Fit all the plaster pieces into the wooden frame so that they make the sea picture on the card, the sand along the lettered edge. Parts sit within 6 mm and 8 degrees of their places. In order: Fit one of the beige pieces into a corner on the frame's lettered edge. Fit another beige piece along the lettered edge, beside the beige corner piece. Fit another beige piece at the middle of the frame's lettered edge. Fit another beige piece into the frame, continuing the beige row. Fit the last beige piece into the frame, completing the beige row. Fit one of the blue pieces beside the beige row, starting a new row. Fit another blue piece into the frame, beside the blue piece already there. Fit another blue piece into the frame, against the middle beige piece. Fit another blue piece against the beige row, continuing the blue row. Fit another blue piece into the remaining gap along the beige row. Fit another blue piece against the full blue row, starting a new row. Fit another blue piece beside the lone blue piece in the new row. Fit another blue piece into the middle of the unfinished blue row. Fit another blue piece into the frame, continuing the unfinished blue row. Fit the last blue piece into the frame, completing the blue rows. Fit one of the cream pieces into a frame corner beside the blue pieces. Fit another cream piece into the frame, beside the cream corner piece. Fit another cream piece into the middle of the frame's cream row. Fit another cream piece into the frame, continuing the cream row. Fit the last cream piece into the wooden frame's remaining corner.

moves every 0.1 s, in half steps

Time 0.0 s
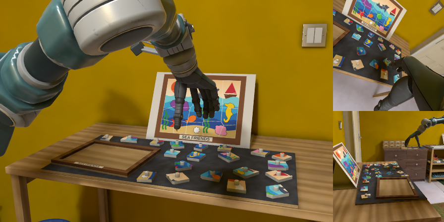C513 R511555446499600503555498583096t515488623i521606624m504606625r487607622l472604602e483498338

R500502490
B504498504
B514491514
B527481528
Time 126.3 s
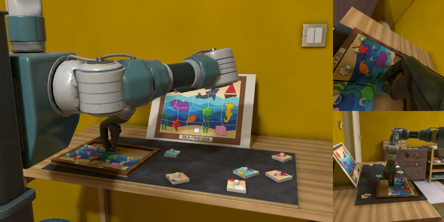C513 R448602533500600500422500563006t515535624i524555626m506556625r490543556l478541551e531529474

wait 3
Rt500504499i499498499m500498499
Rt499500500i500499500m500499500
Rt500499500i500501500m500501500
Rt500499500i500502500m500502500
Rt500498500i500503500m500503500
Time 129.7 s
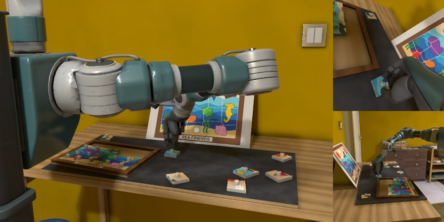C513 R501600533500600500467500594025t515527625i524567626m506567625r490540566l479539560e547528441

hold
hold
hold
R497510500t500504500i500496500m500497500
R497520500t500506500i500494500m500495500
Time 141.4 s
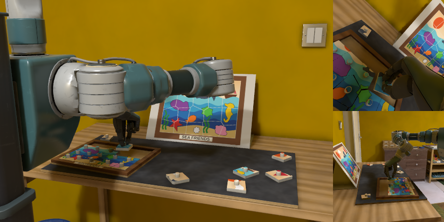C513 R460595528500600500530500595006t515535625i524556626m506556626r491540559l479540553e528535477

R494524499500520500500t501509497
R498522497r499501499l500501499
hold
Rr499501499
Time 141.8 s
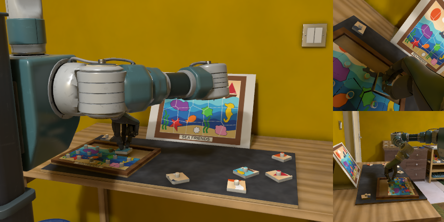C513 R459599529500600500541500591006t515536625i524557626m506556626r490541557l478542552e526538479

hold
R497500500500502500500
R498504501500504500500
R500510500500506500500e494500502
R499514498500506500500
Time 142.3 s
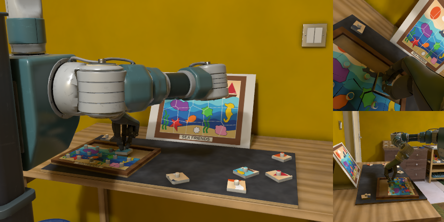C513 R459600529500600500544500590006t515536625i524557626m506556626r490542557l478542552e526538479

R496514498
R496514498
R496508498
R496504498
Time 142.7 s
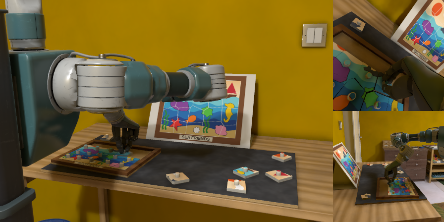C513 R459602529500600500545500589006t515536625i524556626m506556626r490542557l478542552e525540480

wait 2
Rt500504499i499497499m500498499
Rt500501500i500500501m500499500
R497498500t500499500i500501500m500501500
Rt500499500i500502500m500502500
Rt500498500i500503500m500503500
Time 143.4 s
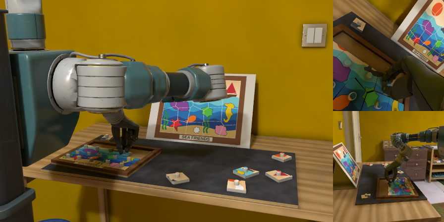C513 R459602529500600500545500589009t515534625i524558626m506558626r490542557l478542552e525540480

R499496498t500497500i500503500m500503500
R500484497t500492499i500509499m500509499r500499502l500499501
R511470494502502499500t500494499r500499506l501498505
R539464482502508499500t500496500i499506500m500506500l500499503
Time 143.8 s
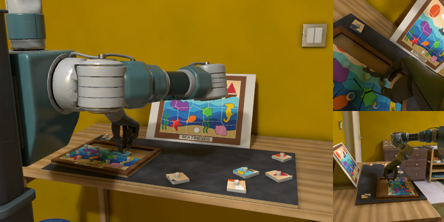C513 R460599528500600500545500589023t515528624i524565625m506565625r490541559l478541553e526538479

R572468468500514500500i499502500l501497504e552476440
R597480458500518500500r500500502l501498503e564482416
R609494454499522498500r500500502e565492402
R614500453499522498500r500500502e561494390
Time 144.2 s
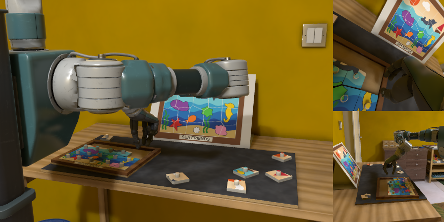C513 R476595522500600501554500584026t515527625i523567626m506567626r490540563l479538557e538535463

R613500453499522498500r500500502l500501501e554492385
R613498453500522500500r500500502e544492378
R612498452500522500500l500501501e534496376
R614496453500522500500e523496377
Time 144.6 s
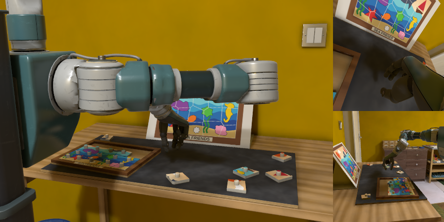C513 R504595510500600501569500572026t515527625i523567625m506567626r490540566l479539559e548533437

R614502453499522498500l500500501e513498385
R615500452499524498500
R615498452499524498500
R614498453500522500500
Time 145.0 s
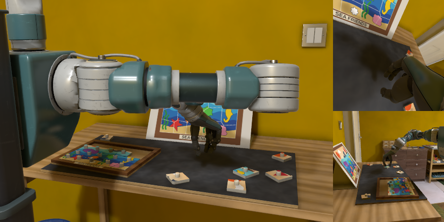C513 R529595500500600500580500560026t515527625i523567625m506567626r490540566l479539560e549533414

R611500453502522499500
R602504457500520497500
R587510464499516498500
R560518475500512500500
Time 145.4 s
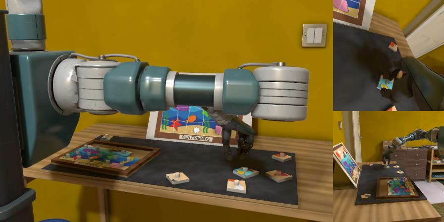C513 R549596492500600500587500549026t515527625i523567625m506567626r490540566l479539560e547533400

R535522483502508499500
R514514492
hold
hold
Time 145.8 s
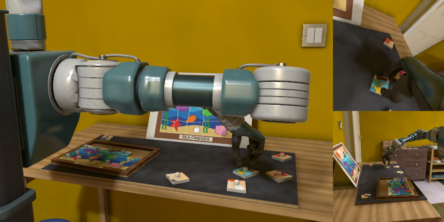C513 R556599489500600500589500545026t515527625i523567625m506567626r490540566l479539560e546533398

hold
hold
R500512500t500504500i500497500m500497500
R500522500t500506500i500495500m500494500
R500524500t500506500i500495500
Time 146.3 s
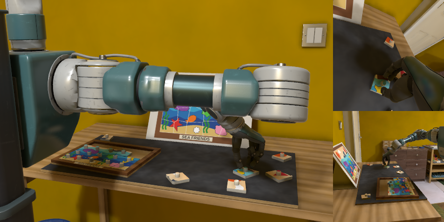C513 R556602489500600500589500545020t515530625i523565626m506565626r490540566l479539560e547533398

R497516500t500506500i500495500m500494500
R497508500t500505500i500495500m500494500
Rt500505500i500495500m500494500
Rt500506500i500494500m500494500
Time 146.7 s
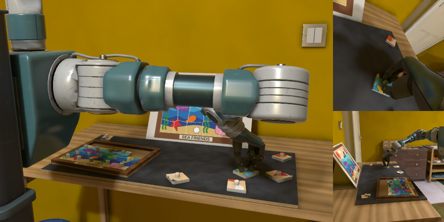C513 R556604490500600500589500545009t515535625i523559626m506558626r490540566l479539560e547533399

Rt500501499i500494500m500499499
Rt500506498i500498499m500497498
Rt501511496i499497498m500495497r500500498l500500498
Rt501514496i499497498r500500497l501500497
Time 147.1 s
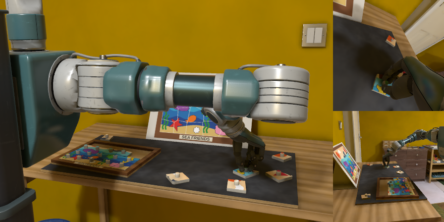C513 R556604490500600500589500545007t515535625i524557626m506557626r490540566l478539559e547533399

Rt501511497
R499496498t501509497r500500497l501501497
R497488500r500500497
R490472503l501500498
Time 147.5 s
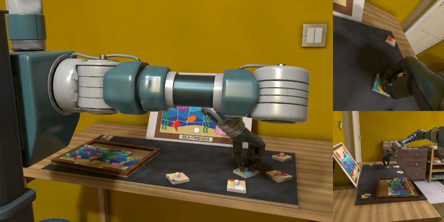C513 R556603490500600500589500545006t515536625i524557626m507557626r490540562l479540555e547533399

R477458506500496500500t501510497r500500497l500500498
R448454518499490498500l500500498
R420460531500484500500r500501497l500500498
R398474543500480500500i499495498r500501497l500501498
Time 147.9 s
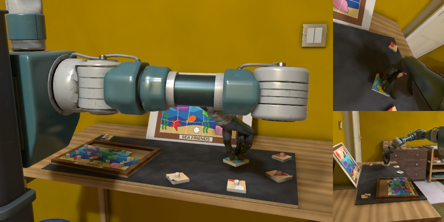C513 R549596492501600500587500549006t515536625i524557626m507557626r490540559l479540553e548533402

R388490546498478501500
R382500545498478501500
R382500545500478500500t501511496m499494497r500501499l500501499e508494593
R384498544500478500500t501512496i499495498e501488601
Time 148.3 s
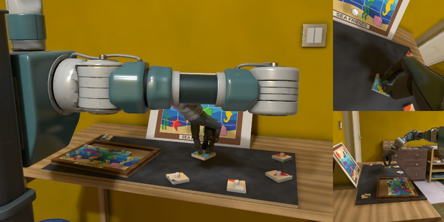C513 R522594503500600500577500564006t515536624i524557625m506557626r490541557l478541551e550534420

R385496545500476500500r500501499e492492606
R384500544500476500500i499494498r499501499
R384500544501478502500t500508498i499496499m500496499
R382500545501478502500e468508610
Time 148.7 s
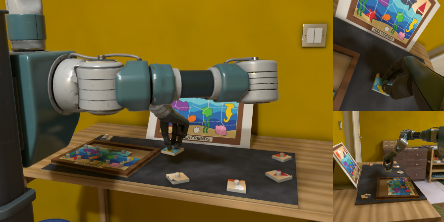C513 R498594513500600500565500576006t515537624i524557625m506556625r490543556l478542551e546533444

R387500544500478500500t501510497i498495498m500495498e459502609
R397504538500480500500t501509497m500496498e456502596
R414512533500482500500
R438518521501488502500
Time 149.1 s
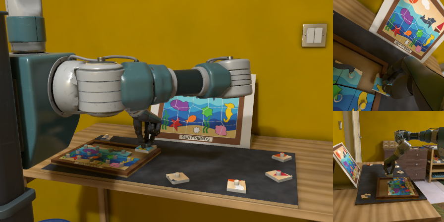C513 R479595521501600500555500584006t515536624i523558625m506556625r489543556l478542551e537535465

R463522511501492502500
R482516504
hold
hold
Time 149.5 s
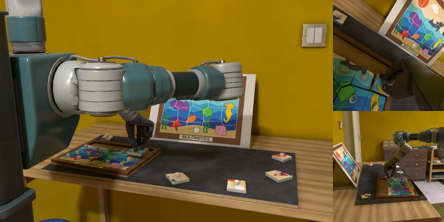C513 R472599524500600500550500587006t515536624i523558625m506556625r489543556l478542551e534537469

R499500498
hold
R499506498
R497512500500502500500
R496514498
